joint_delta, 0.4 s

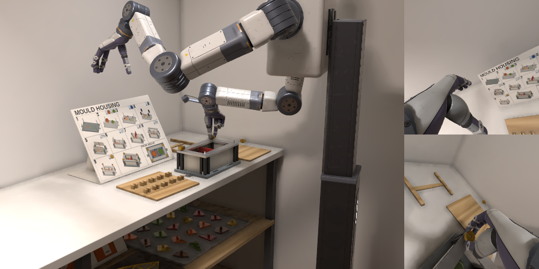R joints 7 13 -14 92 -23 -101 94, 465 -329 107, 0 0 -100, 7 -100 0, 17, tips 13 30 124, 25 61 125, 5 64 125, -10 43 56, -22 42 51. L joints 59 16 -39 87 27 -94 34, 672 100 427, 0 0 -100, -100 5 0, 96, tips 15 12 123, 21 -106 124, 4 -106 125, -13 -107 122, -28 -104 102. Torso joints 915. Base. Camera -284 1721 666, 35 -90 -25, -93 -36 0

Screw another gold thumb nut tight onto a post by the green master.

R499499502503500493501507t500495500i500504500m500505500r500499500l501499500 L500500500502500499501500 B500500500
